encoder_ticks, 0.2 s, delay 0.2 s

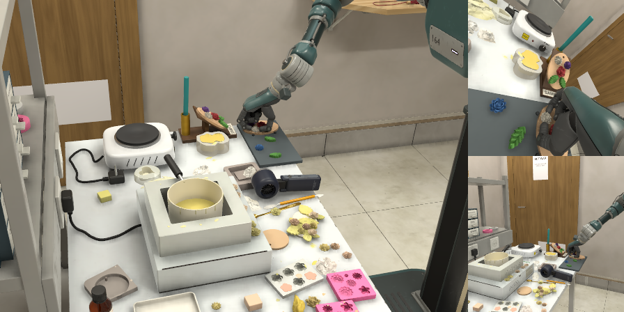R joints 41 72 -84 112 13 -57 98, 434 -326 13, 0 0 -100, 90 -43 0, 9, tips 17 29 107, 18 63 108, 6 44 67, -10 41 59, -22 41 54. Torso joints 724. Base. Camera 896 1092 831, -23 -82 -52, -97 26 2
2511,2870,1091,3327,2201,1405,3166,9,17,29,107,18,63,108,6,44,67,-10,41,59,-22,41,54,724,0,0,2048

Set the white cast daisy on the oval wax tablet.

2510,2868,1091,3322,2201,1408,3166,6,17,30,106,18,61,108,6,44,67,-11,42,59,-21,41,55,724,0,0,2048
